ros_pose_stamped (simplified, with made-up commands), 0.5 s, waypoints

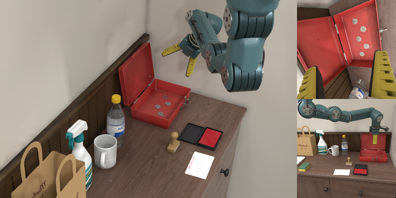R 391 307 1020, 2 50 -87, -2 -87 -50, 92. Base. Camera -1184 -191 1995, 77 29 -57, 39 -92 5
pose: {position: {x: 0.3909, y: 0.3068, z: 1.0203}, orientation: {x: -0.966, y: 0.013, z: -0.006, w: 0.258}}
gripper: {position: 0.0919}
base: {forward: 0.0000, left: 0.0000, turn_left: 0.000}

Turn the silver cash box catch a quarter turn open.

pose: {position: {x: 0.3909, y: 0.3068, z: 0.9802}, orientation: {x: -0.966, y: 0.013, z: -0.006, w: 0.258}}
gripper: {position: 0.0920}
base: {forward: -0.0002, left: 0.0000, turn_left: 0.000}
